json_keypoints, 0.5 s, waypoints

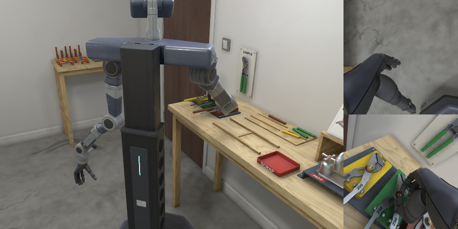R 617 -187 893, 3 -1 -100, 83 -55 3, 3, tips 17 34 106, 18 59 108, 7 45 63, -10 42 56, -22 42 51. L 107 468 495, -9 -47 -88, -15 -87 48, 96, tips 15 12 123, 21 -106 124, 4 -106 125, -13 -107 122, -28 -104 102. Base. Camera -1187 -453 1612, 87 26 -41, 29 -96 0
{"right": {"points": [613.4, -185.1, 1012.9, 607.8, -180.2, 892.6, 626.9, -192.9, 893.3], "thumb": [17.1, 33.8, 106.1], "index": [18.3, 58.6, 108.1], "middle": [6.7, 44.8, 62.6], "ring": [-10.0, 42.1, 56.0], "little": [-22.1, 41.9, 50.6]}, "left": {"points": [118.1, 524.5, 600.7, 98.8, 417.7, 523.3, 115.7, 518.0, 467.6], "thumb": [15.1, 12.0, 123.1], "index": [21.1, -105.7, 124.2], "middle": [4.0, -106.2, 125.3], "ring": [-12.5, -106.9, 121.5], "little": [-28.1, -104.4, 102.2]}, "base": [0.0, 0.0, 0.000]}

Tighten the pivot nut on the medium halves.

{"right": {"points": [615.3, -180.4, 1012.0, 614.9, -175.5, 891.7, 614.6, -195.5, 892.5], "thumb": [17.9, 39.7, 103.1], "index": [19.6, 51.3, 104.4], "middle": [6.8, 44.9, 62.6], "ring": [-10.1, 42.3, 55.8], "little": [-21.4, 41.1, 51.2]}, "left": {"points": [118.2, 524.6, 600.9, 98.9, 418.0, 523.3, 115.8, 518.5, 467.8]}, "base": [0.1, -0.1, 0.000]}
